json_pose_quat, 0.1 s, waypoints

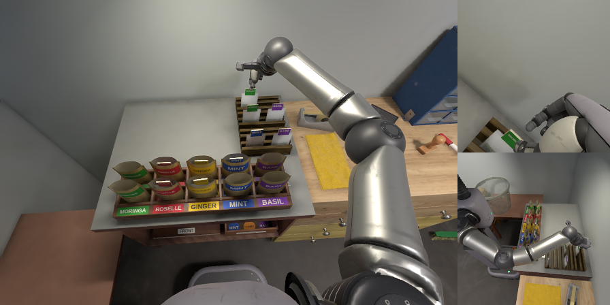R 686 -122 132, 1 17 -98, 100 -6 0, 8, tips 12 25 104, 13 54 105, 6 36 62, -8 34 55. Base. Head -4 57. Camera 121 -7 595, 54 -4 -84, -7 -100 0
{"arm": {"position": [0.686, -0.122, 0.132], "rotation": [0.060, -0.726, -0.682, -0.064], "gripper": 0.008, "thumb": [0.012, 0.025, 0.104], "index": [0.013, 0.054, 0.105], "middle": [0.006, 0.036, 0.062], "ring": [-0.008, 0.034, 0.055]}, "base": [0.000, 0.000, 0.000], "head": [-0.071, 0.994]}

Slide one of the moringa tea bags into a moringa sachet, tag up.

{"arm": {"position": [0.688, -0.122, 0.112], "gripper": 0.001, "thumb": [0.012, 0.030, 0.104], "index": [0.013, 0.049, 0.105], "middle": [0.005, 0.036, 0.062]}, "head": [-0.059, 0.990]}
